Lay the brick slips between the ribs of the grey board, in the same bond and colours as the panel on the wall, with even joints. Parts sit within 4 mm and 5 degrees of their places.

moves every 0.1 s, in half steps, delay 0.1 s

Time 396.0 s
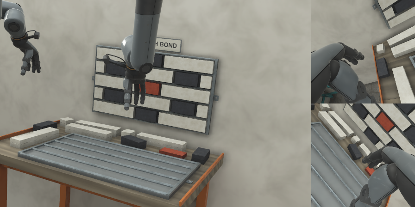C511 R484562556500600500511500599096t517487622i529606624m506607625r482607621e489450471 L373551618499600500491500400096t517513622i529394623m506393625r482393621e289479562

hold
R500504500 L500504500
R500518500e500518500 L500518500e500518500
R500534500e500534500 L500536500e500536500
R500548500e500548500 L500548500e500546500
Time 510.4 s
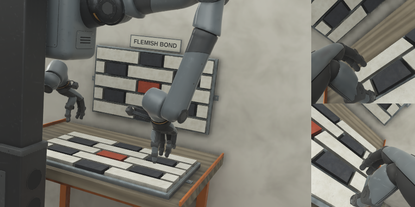C511 R513597527501600500539500592058t517510624i527584625m506584625r487540567e535467495 L424592609500600500460500408057t517490624i527417625m506416625r487460566e323541580

hold
hold
hold
hold
hold
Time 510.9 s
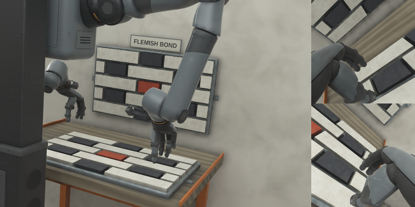C511 R513597527501600500539500592058t517510624i527584625m506584625r487540567e535467495 L424592609500600500460500408057t517490624i527417625m506416625r487460566e323541580

done
